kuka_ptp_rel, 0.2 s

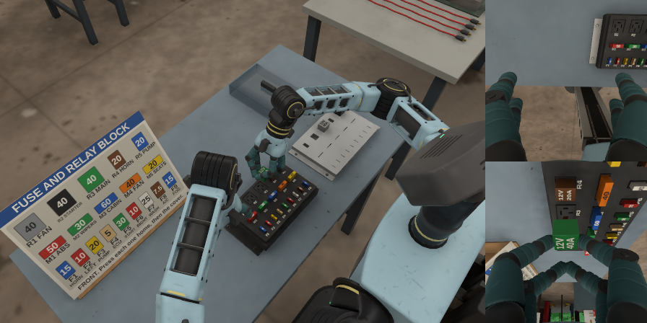R joints 74 36 -67 104 -88 82 65, 460 -26 129, 0 45 -89, -100 1 0, 21, tips 18 -19 130, 19 19 131, -19 5 127, -19 -5 127. L joints 122 57 -92 117 -63 103 -27, 379 203 254, 0 0 -100, 0 -100 0, 112, tips 19 66 131, 19 -66 131, -19 -66 131, -19 66 131. Torso joints 694. Base. Camera 96 441 1026, 39 -42 -82, -75 -66 -2

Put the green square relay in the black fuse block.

R: PTP_REL {A1 -1.04, A2 -0.54, A3 -0.91, A4 -0.11, A5 -1.33, A6 -1.23, A7 0.07}
R: GRIP(6.8)
